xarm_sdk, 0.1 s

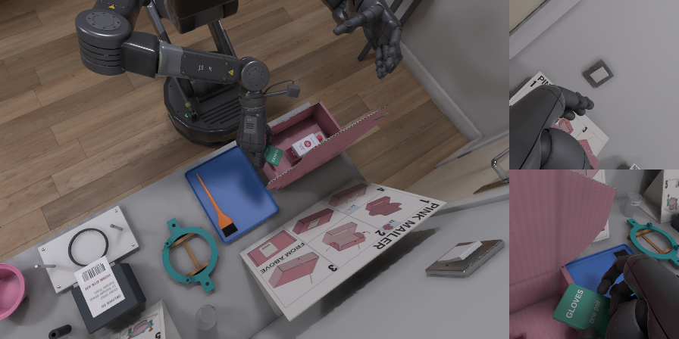R 626 -134 106, 30 28 -91, 67 -75 -1, 27, tips 16 18 107, 17 76 108, 6 44 65, -10 41 57, -22 41 52. L 606 51 403, 34 -94 6, -94 -34 0, 96, tips 15 12 123, 21 -106 124, 4 -106 125, -13 -107 122, -28 -104 102. Base. Camera 822 -371 851, -22 23 -95, 50 86 9
right.set_servo_cartesian([626.2, -133.8, 105.7, -179.6, -24.4, 41.6])
right.set_gripper_position(236)
right.move_thumb(16.4, 18.2, 106.8)
right.move_index(16.8, 75.6, 107.8)
right.move_middle(6.1, 44.1, 64.5)
right.move_ring(-10.3, 41.5, 57.3)
right.move_little(-21.8, 41.4, 51.8)
left.set_servo_cartesian([606.0, 51.2, 403.0, -3.6, -86.8, 113.4])
left.set_gripper_position(850)
left.move_thumb(15.0, 12.0, 123.1)
left.move_index(21.1, -105.6, 124.2)
left.move_middle(4.0, -106.2, 125.3)
left.move_ring(-12.6, -106.9, 121.5)
left.move_little(-28.1, -104.4, 102.2)
base.move(0.0, 0.0, 0.0)

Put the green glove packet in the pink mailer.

right.set_servo_cartesian([627.2, -106.9, 107.0, -179.4, -24.6, 51.5])
right.set_gripper_position(100)
right.move_thumb(16.4, 22.5, 105.7)
right.move_index(17.3, 70.8, 106.6)
right.move_middle(6.1, 44.2, 64.5)
right.move_ring(-10.5, 41.7, 57.2)
right.move_little(-21.4, 41.4, 51.7)
left.set_servo_cartesian([606.1, 51.1, 402.8, -4.3, -86.8, 114.2])
base.move(0.1, -0.2, 0.0)
